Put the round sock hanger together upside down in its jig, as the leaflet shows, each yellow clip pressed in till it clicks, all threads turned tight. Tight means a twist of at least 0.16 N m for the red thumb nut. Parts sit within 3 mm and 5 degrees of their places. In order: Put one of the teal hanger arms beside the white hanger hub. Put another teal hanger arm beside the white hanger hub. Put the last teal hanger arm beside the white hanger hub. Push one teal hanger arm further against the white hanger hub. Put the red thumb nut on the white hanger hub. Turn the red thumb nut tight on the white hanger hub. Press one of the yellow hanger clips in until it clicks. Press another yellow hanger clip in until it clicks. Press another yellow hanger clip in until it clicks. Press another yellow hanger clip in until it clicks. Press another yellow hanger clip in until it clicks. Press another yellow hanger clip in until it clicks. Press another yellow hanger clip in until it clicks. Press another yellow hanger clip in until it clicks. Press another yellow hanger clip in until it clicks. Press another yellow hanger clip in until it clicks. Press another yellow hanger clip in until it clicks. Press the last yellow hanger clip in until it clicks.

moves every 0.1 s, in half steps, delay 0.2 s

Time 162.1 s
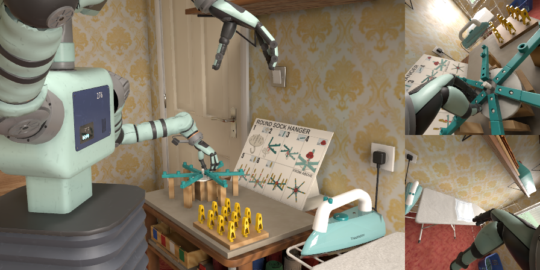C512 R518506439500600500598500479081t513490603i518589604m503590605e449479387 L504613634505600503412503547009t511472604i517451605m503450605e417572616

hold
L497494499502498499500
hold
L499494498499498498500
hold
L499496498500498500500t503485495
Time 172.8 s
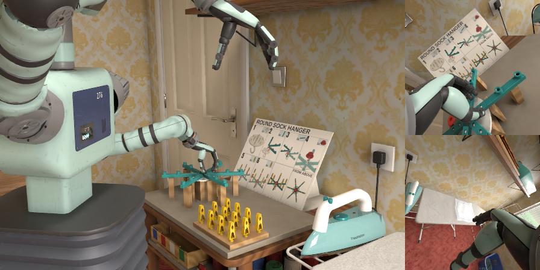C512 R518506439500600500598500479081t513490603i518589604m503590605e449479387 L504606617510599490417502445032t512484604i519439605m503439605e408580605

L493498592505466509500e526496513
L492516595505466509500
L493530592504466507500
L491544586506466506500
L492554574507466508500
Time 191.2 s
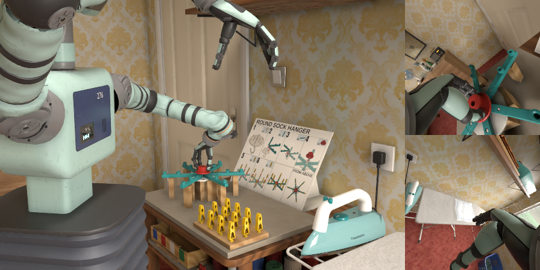C512 R518506439500600500598500479081t513490603i518589604m503590605e449480387 L499607626499600500573500432029t512483604i518444605m504441605e449543629

L496496498502426499500t501506500i499491500m500494500
L495496499502406499500i499489500m500494500e521484497
L496494500499400498500t501503500
L495496499499400498500i500497500
L496496498500398500500i500501500
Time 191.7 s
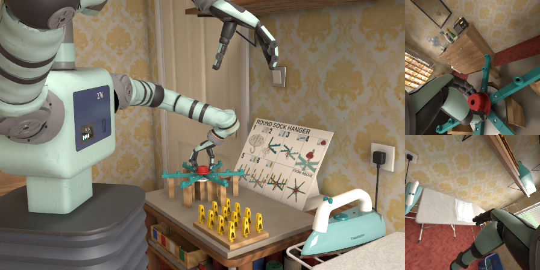C512 R518506439500600500598500479081t513490603i518589604m503590605e449480387 L498607626500600500599500483041t512488604i518435605m503434605e455538628

L496496498500398500500
L495494499500400500500
L495496496499400498500
L497498495499398498500e440500511
L497496495499398498500e418528510
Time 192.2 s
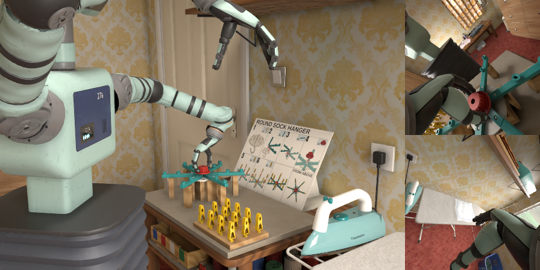C512 R518506439500600500598500479081t513490603i518589604m503590605e449480387 L498607625500600501568500573044t513489604i517432605m504433605e452534630

L495496496499400498500e404542505
L495496499500398500500e402534498
L497498499502398499500
L499496498501398497500
L498498497501398497500
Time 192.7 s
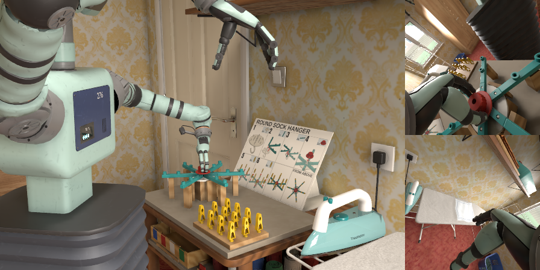C512 R518506439500600500598500479081t513490603i518589604m503590605e449480387 L498607624499600500477500597044t513489604i517433605m504433605e430538631

L498498497502400499500e439468494
L498496497502408499500e454476492
L500496496501416497500e464492493
L500496493501418497500e456552479
L501496495502410499500e453600467
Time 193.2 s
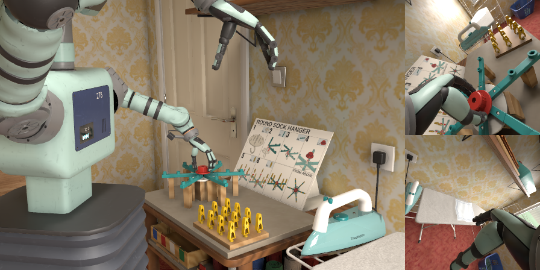C512 R518506439500600500598500479081t513490603i518589604m503590605e449480387 L498607625498600500407498536044t513489604i517433605m504433605e412533630

L502494499503402498500
L501494502503398498500
L503494501504396500500
L503496501503396501500
L503494501503396501500
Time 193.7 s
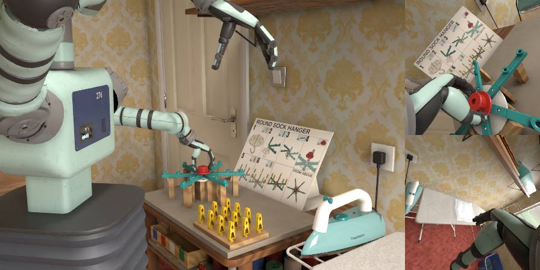C512 R518506439500600500598500479081t513490603i518589604m503590605e449480387 L499607624500600498413499451044t513489604i517433605m504433605e405553623

L500494500504398502500e585596456
L500494500505418504500
L501494497504460502500
hold
hold
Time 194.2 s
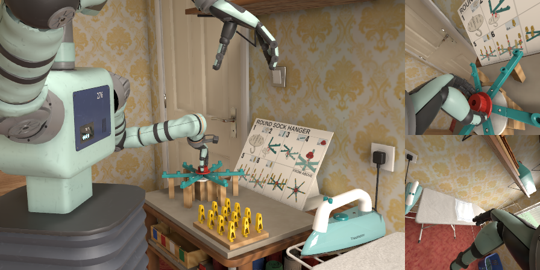C512 R518506439500600500598500479081t513490603i518589604m503590605e449480387 L499607625501600498488498401044t513489604i517433605m504433605e423577613

hold
hold
hold
L498498501
hold
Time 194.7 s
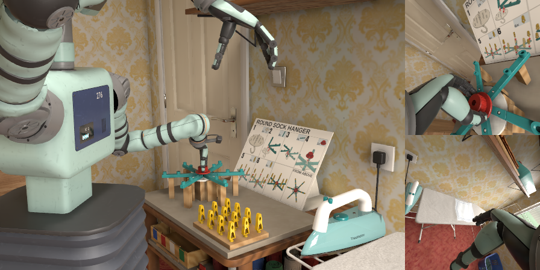C512 R518506439500600500598500479081t513490603i518589604m503590605e449480387 L499607625500600499492499400044t513489604i517433605m504433605e425578612

hold
Lt500498500i500502500m500502500
Lt500495500i500505500m500505500
Lt500495500m500505500
Lt500495500i500505500m500505500
Lt500499500i500505500m500505500
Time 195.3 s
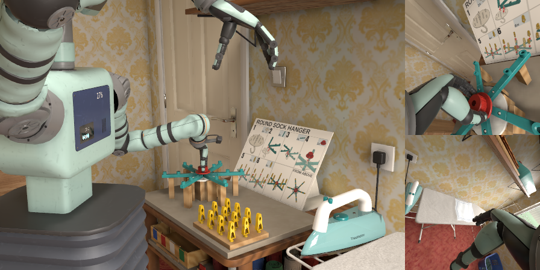C512 R518506439500600500598500479081t513490603i518589604m503590605e449480387 L499607625500600500492500400040t513487604i517435605m504435605e424578612

Lt500501500i500505500m500505500
Li500505500m500505500
Li500506500m500501500
Li500506500m500499500
Lt500496499i500502499m500502499
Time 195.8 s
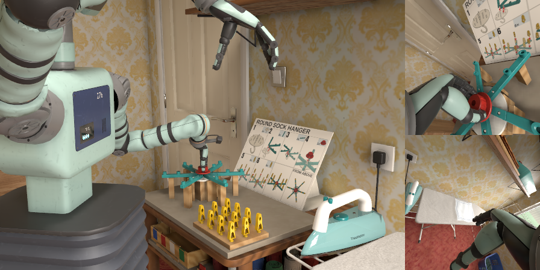C512 R518506439500600500598500479081t513490603i518589604m503590605e449480387 L499607625500600500492500400031t513486604i517442606m504442606e424578612

Lt501489499i500506498m500505499
Lt501487498i500507497
L497496499500504500500m500504499
L497496499500538500500t500488498i500509498m500506498
L498496497500578500500t500487498
L495496496500598500500t500486497i499510497
L495498496499604498500t500484497i499511497m501507498
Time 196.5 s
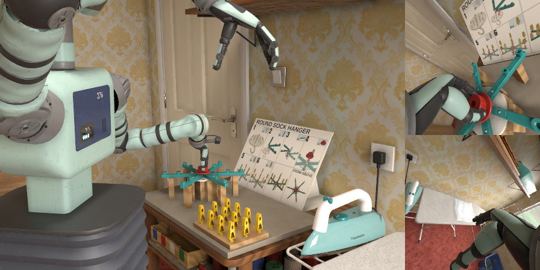C512 R518506439500600500598500479081t513490603i518589604m503590605e449480387 L499607625500600500480500402027t514484604i518445605m503443605e421574615

L495498496499604498500
L494496497499602498500
L494498497499600498500
L494498497499596498500i499512496
L494498501499590498500e525432523
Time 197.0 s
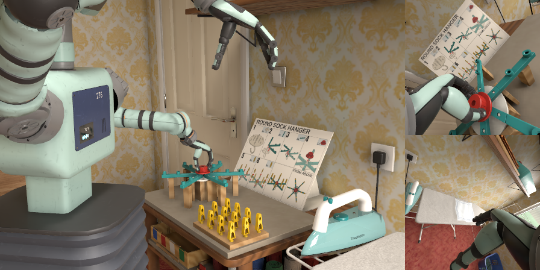C512 R518506439500600500598500479081t513490603i518589604m503590605e449480387 L499607624499600500409499460027t514483604i518444606m504443606e406550624

L496498505500584500500e513512502
L495498503499586498500
L495498503497594499500t497484496
L495498503497602499500
L496500505500604500500
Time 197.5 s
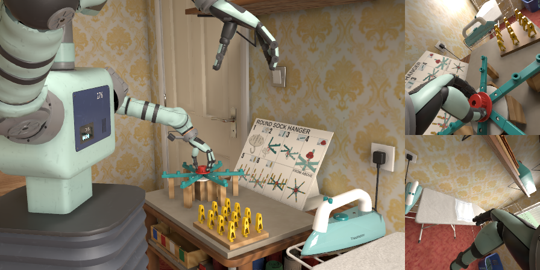C512 R518506439500600500598500479081t513490603i518589604m503590605e449480387 L498607624499600501410499543027t515483605i517445605m504443606e410542628

L498498504500604500500
L498498504500602500500
L499498505500602500500
L499498505501602502500
L500498504501602502500
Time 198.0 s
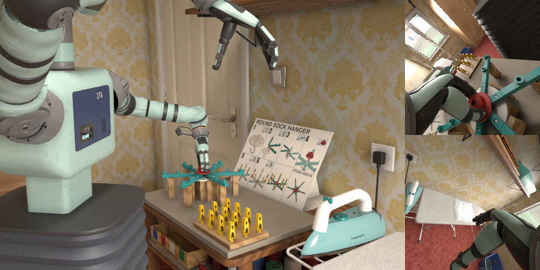C512 R518506439500600500598500479081t513490603i518589604m503590605e449480387 L498607624501600500484500599027t513483604i517444605m504443606e429546630

L502498503501602502500
L502498503500602500500
L502498503502602499500
L504498502502604499500e536486495
L504498500500602500500m500509497e531474498
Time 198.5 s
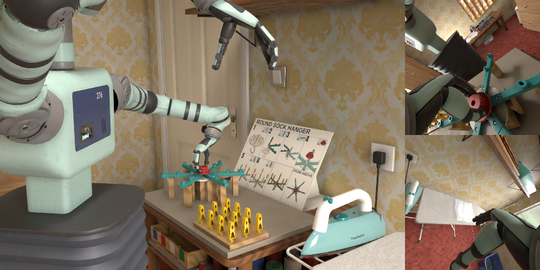C512 R518506439500600500598500479081t513490603i518589604m503590605e449480387 L497607625500600499572500569027t513483604i517444605m504443606e448544629

L504498500500602500500e521476500
L503498501502602499500
L502498499500602500500
L501498497500602500500e475508505
L501498497502586499500
